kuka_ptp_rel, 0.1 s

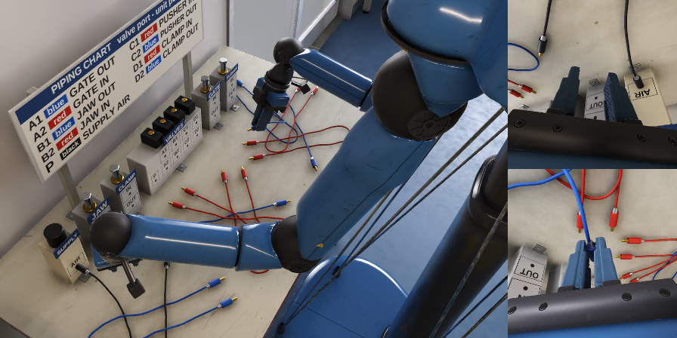R joints -2 0 102 15 -91 -54, 472 -144 92, 17 27 -95, -84 54 0, 12. L joints 29 12 88 18 -93 -69, 511 380 100, 25 -21 -94, 66 75 1, 34. Torso joints 715. Base. Camera 42 733 1030, 29 -59 -76, -87 -49 4

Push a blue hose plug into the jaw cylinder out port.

R: PTP_REL {A1 -1.13, A2 0.95, A3 -0.92, A4 -2.71, A5 2.20, A6 9.97}
R: GRIP(6.6)
L: PTP_REL {A1 0.02, A2 -0.65, A3 0.83, A4 0.13, A5 -3.44, A6 -8.76}
